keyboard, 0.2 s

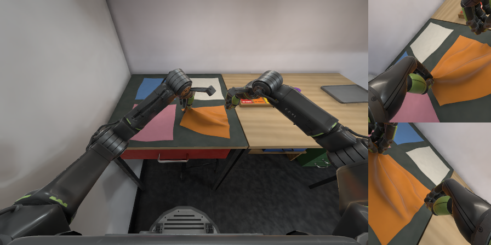R 218 418 460, -1 100 3, -24 -3 97, 0, tips 14 47 122, 22 55 126, 3 52 126, -13 51 122, -27 53 109. L 25 414 457, 0 100 1, -24 1 -97, 0, tips 16 -46 121, 16 -60 126, 4 -54 123, -12 -51 122, -27 -53 110. Base. Head 0 49. Camera 1323, 0 75 66, 100 0 0

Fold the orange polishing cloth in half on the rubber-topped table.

R> a3 f6 s1 z5 thumb -1 -12 1 index 0 9 1 middle 0 10 1 ring 0 8 0 little 0 6 0
